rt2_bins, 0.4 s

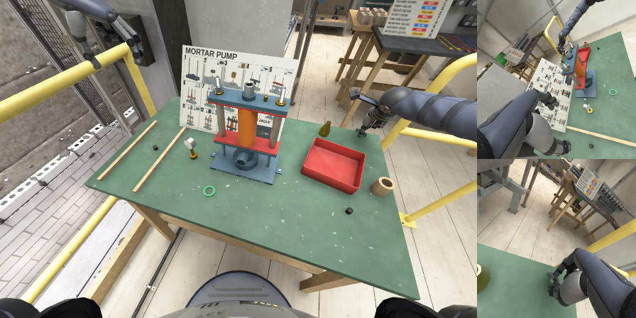R 655 -481 794, 0 0 -100, 80 -59 0, 5, tips 15 32 124, 16 60 125, 6 44 68, -10 40 60, -21 40 54. L 562 279 1092, 0 0 -100, -34 94 0, 70, tips 15 -4 125, 24 -89 125, 7 -89 125, -10 -40 66, -21 -39 59. Base. Camera 127 0 1262, 64 0 -77, 0 -100 0

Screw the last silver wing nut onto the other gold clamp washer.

0 108 178 171 128 127 162 255 128 128 128 128 128 128 128 128 126 128 129 127 127 128 126 128 128 128 128 128 128 69 128 128 128 128 128 128 128 128 128 128 128 128 128 128 128 128 128 128
